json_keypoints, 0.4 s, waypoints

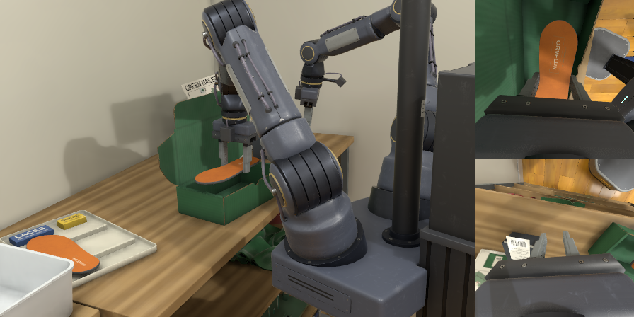R 518 -329 151, 13 0 -99, -57 82 -7, 33. L 467 18 114, 2 2 -100, -97 -25 -3, 60. Base. Camera -586 941 578, 71 -63 -30, -67 -74 -4
{"right": {"points": [501.7, -329.6, 269.9, 532.6, -350.7, 152.9, 502.5, -307.6, 149.0]}, "left": {"points": [464.2, 15.1, 233.8, 428.1, 7.5, 112.8, 505.6, 27.7, 114.9]}, "base": [0.0, 0.0, 0.000]}

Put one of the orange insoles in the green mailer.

{"right": {"points": [502.0, -329.9, 269.9, 532.8, -351.0, 152.9, 502.8, -307.9, 149.0]}, "left": {"points": [488.6, -23.4, 183.8, 453.0, -30.8, 62.9, 529.1, -10.9, 64.9]}, "base": [0.0, 0.1, 0.000]}
